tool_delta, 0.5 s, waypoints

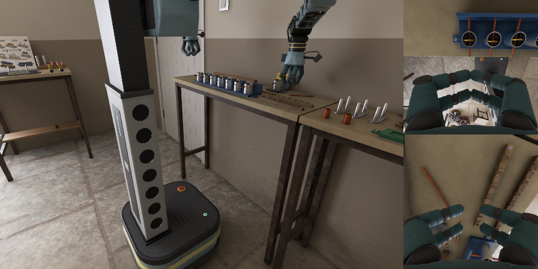R 362 189 856, -1 100 0, -62 0 -78, 21, tips 19 -17 109, 19 21 110, -19 22 110, -19 -21 110. L -60 103 1202, 0 100 0, 57 0 -82, 0, tips 19 6 109, 19 -7 109, -19 -7 108, -19 6 108. Base. Camera 1063, -1 43 90, 100 1 0

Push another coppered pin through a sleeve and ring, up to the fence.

R508446512501500458491t500503499i500494499m500493499r500506499 L500500500t500499499i500501499m500501499r500498499 B500500500
